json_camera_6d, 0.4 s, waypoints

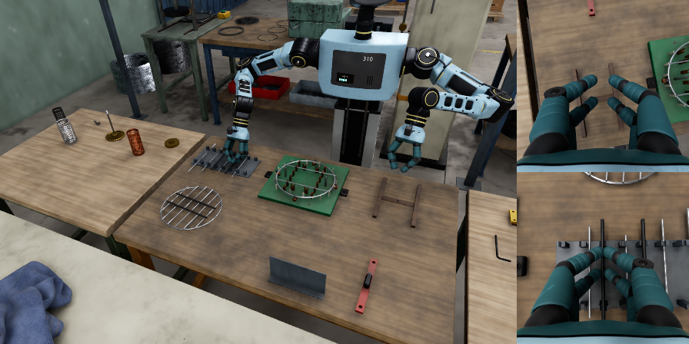R -98 -50 1427, -19 97 13, -91 -22 36, 0, tips 19 -6 131, 19 8 132, -19 10 132, -19 -10 132. L 450 -17 1131, -25 95 19, -82 -31 47, 14, tips 19 15 131, 19 -15 131, -19 -15 131, -19 15 131. Base. Camera 871, -6 -79 -61
{"right": {"position": [-0.098, -0.050, 1.427], "rotation": [-0.380, 0.053, -0.924, -0.906, -0.224, 0.360], "gripper": 0.000, "thumb": [0.019, -0.006, 0.131], "index": [0.019, 0.008, 0.132], "middle": [-0.019, 0.010, 0.132], "ring": [-0.019, -0.010, 0.132]}, "left": {"position": [0.450, -0.017, 1.131], "rotation": [-0.509, 0.039, -0.860, -0.823, -0.314, 0.474], "gripper": 0.014, "thumb": [0.019, 0.015, 0.131], "index": [0.019, -0.015, 0.131], "middle": [-0.019, -0.015, 0.131], "ring": [-0.019, 0.015, 0.131]}, "base": [0.000, 0.000, 0.000]}

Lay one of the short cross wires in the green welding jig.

{"right": {"position": [-0.099, -0.055, 1.423], "rotation": [-0.380, 0.053, -0.924, -0.906, -0.224, 0.360], "gripper": 0.000, "thumb": [0.019, -0.004, 0.130], "index": [0.019, 0.004, 0.129], "middle": [-0.019, 0.004, 0.129], "ring": [-0.019, -0.005, 0.129]}, "left": {"position": [0.450, -0.017, 1.131], "rotation": [-0.509, 0.039, -0.860, -0.823, -0.314, 0.473], "gripper": 0.014, "thumb": [0.019, 0.016, 0.131], "index": [0.019, -0.015, 0.131], "middle": [-0.019, -0.015, 0.131], "ring": [-0.019, 0.015, 0.131]}, "base": [0.000, 0.000, 0.000]}
